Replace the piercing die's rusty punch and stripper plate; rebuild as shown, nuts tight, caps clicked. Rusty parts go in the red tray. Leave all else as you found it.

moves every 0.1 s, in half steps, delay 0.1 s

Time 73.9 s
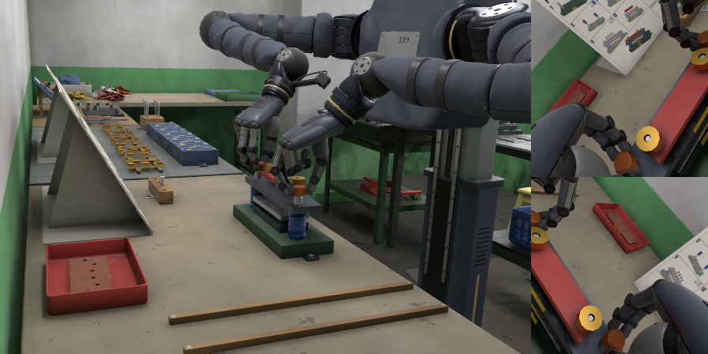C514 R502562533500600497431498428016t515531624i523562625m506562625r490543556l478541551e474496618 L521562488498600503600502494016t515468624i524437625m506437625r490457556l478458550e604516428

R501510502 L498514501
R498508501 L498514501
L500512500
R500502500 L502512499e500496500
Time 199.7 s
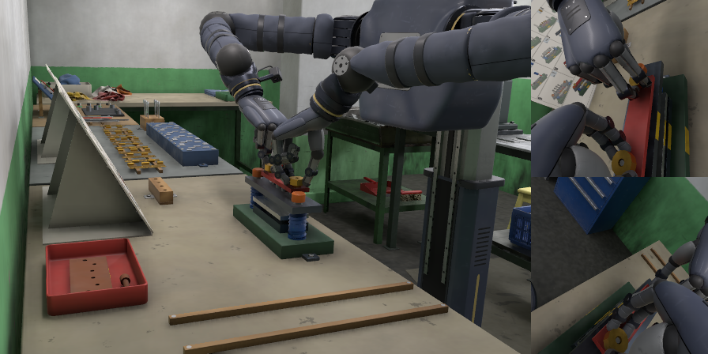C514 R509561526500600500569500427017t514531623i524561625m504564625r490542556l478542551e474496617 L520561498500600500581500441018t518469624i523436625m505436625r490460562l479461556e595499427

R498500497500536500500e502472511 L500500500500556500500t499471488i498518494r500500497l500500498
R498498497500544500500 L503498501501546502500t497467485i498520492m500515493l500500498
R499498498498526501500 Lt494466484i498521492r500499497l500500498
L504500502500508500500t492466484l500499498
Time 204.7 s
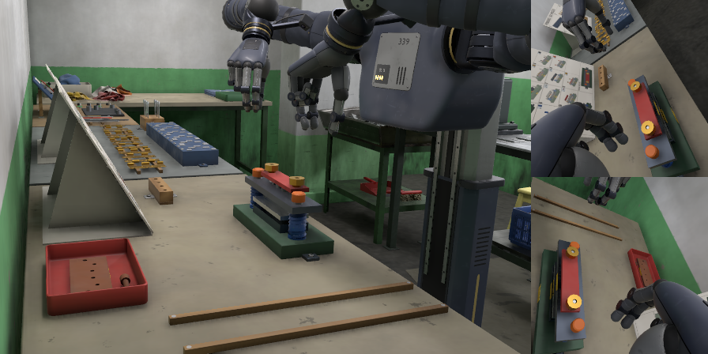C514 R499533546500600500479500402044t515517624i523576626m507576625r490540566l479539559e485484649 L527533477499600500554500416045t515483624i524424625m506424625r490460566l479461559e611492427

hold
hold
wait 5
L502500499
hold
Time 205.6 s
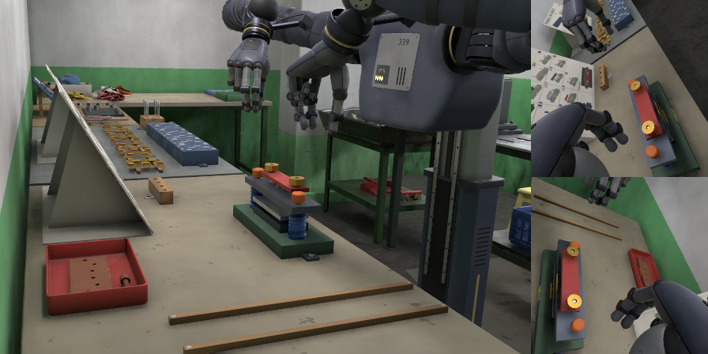C514 R499533546500600500479500402044t515517624i523576626m507576625r490540566l479539559e485484649 L527533477499600500554500416045t515483624i524424625m506424625r490460566l479461559e611491427

hold
hold
hold
hold
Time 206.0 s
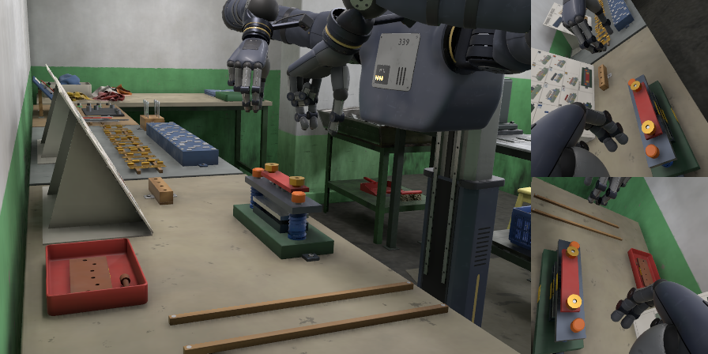C514 R499533546500600500479500402044t515517624i523576626m507576625r490540566l479539559e485484649 L527533477499600500554500416045t515483624i524424625m506424625r490460566l479461559e611491427

done
